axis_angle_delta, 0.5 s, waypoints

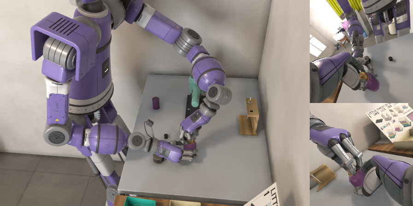R 390 -26 44, 44 77 -47, 87 -50 0, 45, tips 15 17 124, 23 77 125, 6 77 126, -10 43 56. L 394 -22 98, 0 0 -100, 72 70 0, 19, tips 16 -30 124, 25 -63 125, 5 -66 125, -10 -43 56. Base. Camera 676 -915 1075, -33 69 -65, 92 39 -5

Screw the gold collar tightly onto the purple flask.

right position: -0.1 0.0 0.0; rotation: -0.05 -0.21 0.98 0.1; gripper: 3.0; thumb: 0.1 3.0 -0.8; index: -0.1 -1.6 -0.3; middle: 0.0 -1.4 -0.3; ring: 0.0 0.0 0.0
left position: 0.0 -0.2 -0.1; rotation: 0.00 0.00 -1.00 65.0; gripper: 0.5; thumb: 0.0 -2.7 -1.1; index: -0.3 1.4 -0.5; middle: 0.0 1.5 -0.7; ring: 0.0 0.0 0.0
base: 0.0 0.0 0.0
